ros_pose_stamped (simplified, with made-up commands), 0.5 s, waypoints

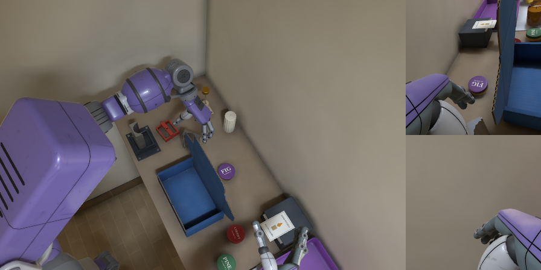R 452 -287 386, 73 68 9, 67 -68 -30, 96, tips 15 -12 123, 21 106 124, 4 106 125, -13 107 122. L 563 135 130, -32 8 -95, -38 90 20, 96, tips 15 10 124, 24 -103 125, 6 -104 125, -10 -41 66. Base. Camera 196 -296 1177, 33 33 -89, 73 -68 1
right_pose: {position: {x: 0.4516, y: -0.2867, z: 0.3856}, orientation: {x: -0.658, y: -0.146, z: -0.638, w: 0.372}}
right_gripper: {position: 0.0960}
right_thumb: {thumb_x: 0.0149, thumb_y: -0.0120, thumb_z: 0.1231}
right_index: {index_x: 0.0211, index_y: 0.1056, index_z: 0.1242}
right_middle: {middle_x: 0.0039, middle_y: 0.1063, middle_z: 0.1253}
right_ring: {ring_x: -0.0126, ring_y: 0.1067, ring_z: 0.1216}
left_pose: {position: {x: 0.5626, y: 0.1349, z: 0.1300}, orientation: {x: 0.208, y: -0.964, z: -0.073, w: 0.148}}
left_gripper: {position: 0.0960}
left_thumb: {thumb_x: 0.0152, thumb_y: 0.0102, thumb_z: 0.1236}
left_index: {index_x: 0.0240, index_y: -0.1033, index_z: 0.1251}
left_middle: {middle_x: 0.0063, middle_y: -0.1041, middle_z: 0.1253}
left_ring: {ring_x: -0.0101, ring_y: -0.0405, ring_z: 0.0661}
base: {forward: 0.0000, left: 0.0000, turn_left: 0.000}

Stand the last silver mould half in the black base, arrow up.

right_pose: {position: {x: 0.4518, y: -0.2867, z: 0.3855}, orientation: {x: -0.658, y: -0.146, z: -0.638, w: 0.372}}
left_pose: {position: {x: 0.5629, y: 0.1357, z: 0.0936}, orientation: {x: 0.208, y: -0.963, z: -0.076, w: 0.151}}
left_gripper: {position: 0.0539}
left_thumb: {thumb_x: 0.0154, thumb_y: -0.0147, thumb_z: 0.1244}
left_index: {index_x: 0.0239, index_y: -0.0815, index_z: 0.1258}
left_middle: {middle_x: 0.0063, middle_y: -0.0800, middle_z: 0.1253}
left_ring: {ring_x: -0.0101, ring_y: -0.0404, ring_z: 0.0655}
base: {forward: 0.0000, left: -0.0002, turn_left: 0.000}
